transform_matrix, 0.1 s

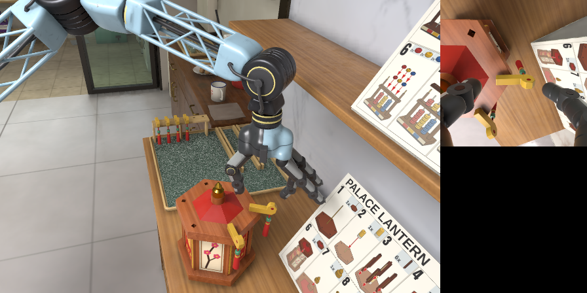R 649 -489 1034, 3 -6 -100, 57 -82 7, 80, tips 0 -54 176, 30 123 158, 0 49 178, -30 124 158. Base. Camera 174 -806 1533, 59 57 -57, 71 -70 3
matrix: 0.822 0.569 0.030 0.649 0.570 -0.820 -0.060 -0.489 -0.010 0.066 -0.998 1.034; gripper: 0.080; thumb: 0.000 -0.054 0.176; index: 0.030 0.123 0.158; middle: 0.000 0.049 0.178; ring: -0.030 0.124 0.158
base: 0.000 0.000 0.000

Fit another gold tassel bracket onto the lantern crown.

matrix: 0.851 0.525 0.034 0.663 0.526 -0.849 -0.056 -0.458 -0.001 0.066 -0.998 1.039; gripper: 0.076; thumb: 0.000 -0.051 0.176; index: 0.030 0.125 0.157; ring: -0.030 0.124 0.157
